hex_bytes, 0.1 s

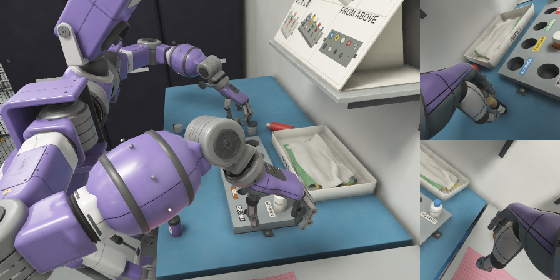R 88 419 396, 0 100 0, 99 0 16, 63, tips 15 8 124, 21 86 125, 4 85 125, -12 86 122. L 62 538 1008, 0 100 0, -93 0 38, 33, tips 15 -23 124, 23 -71 126, 7 -72 125, -10 -40 66. Base. Camera 597, -4 52 85, 100 8 0

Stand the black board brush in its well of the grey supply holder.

800800800800800800593800800800800800800800800800800800800800800800800800800BE980080080080081380080080F800800800800800800800
